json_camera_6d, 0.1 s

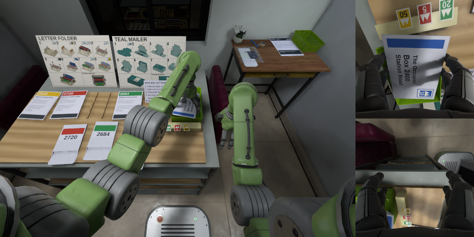R 205 57 695, 1 50 87, 0 87 -50, 126, tips 19 -73 146, 18 74 146, -18 74 146, -18 -74 147. L 39 -58 779, -1 62 79, -98 -17 12, 115, tips 18 66 147, 18 -65 148, -18 -65 148, -18 66 148. Base. Head 0 55. Camera 710, 0 -57 -82
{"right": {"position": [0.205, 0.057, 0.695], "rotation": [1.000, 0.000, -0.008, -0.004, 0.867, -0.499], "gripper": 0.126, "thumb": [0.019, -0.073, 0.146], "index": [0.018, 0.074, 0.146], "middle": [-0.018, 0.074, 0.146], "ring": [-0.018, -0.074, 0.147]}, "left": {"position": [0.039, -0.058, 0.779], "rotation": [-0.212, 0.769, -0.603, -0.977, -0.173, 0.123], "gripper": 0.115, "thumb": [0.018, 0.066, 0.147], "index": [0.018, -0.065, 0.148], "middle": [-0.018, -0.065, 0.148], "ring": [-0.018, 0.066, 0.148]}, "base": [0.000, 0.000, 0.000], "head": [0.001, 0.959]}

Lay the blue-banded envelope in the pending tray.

{"right": {"position": [0.205, 0.057, 0.694], "rotation": [1.000, 0.001, -0.007, -0.004, 0.866, -0.499], "gripper": 0.126, "thumb": [0.019, -0.074, 0.146], "index": [0.018, 0.074, 0.146], "middle": [-0.018, 0.074, 0.146], "ring": [-0.018, -0.074, 0.146]}, "left": {"position": [0.050, -0.076, 0.792], "rotation": [-0.083, 0.800, -0.594, -0.997, -0.064, 0.052], "gripper": 0.100, "thumb": [0.018, 0.055, 0.150], "index": [0.018, -0.045, 0.151], "middle": [-0.018, -0.044, 0.151], "ring": [-0.018, 0.046, 0.151]}, "base": [0.000, 0.000, 0.000], "head": [0.000, 0.959]}
